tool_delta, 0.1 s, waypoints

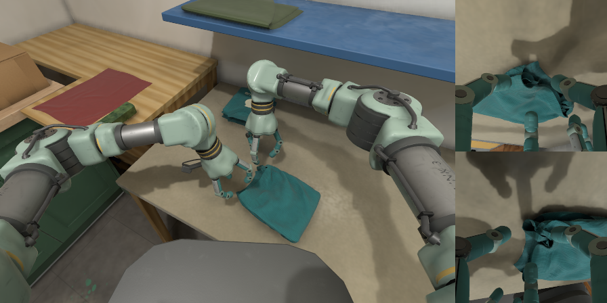R 106 519 440, 7 97 -25, 54 -24 -81, 53, tips 0 -35 147, 30 17 147, -30 17 147. L 20 516 333, 39 92 0, -49 21 84, 53, tips 0 35 147, 30 -17 147, -30 -17 147. Base. Head 3 49. Camera 592, 0 75 66, 100 0 0

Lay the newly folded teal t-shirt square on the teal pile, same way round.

R504504504498496478501t500500500i500500500m500500500 L501495505499500500501t500500500i500500500m500500500 B500500500 E501498
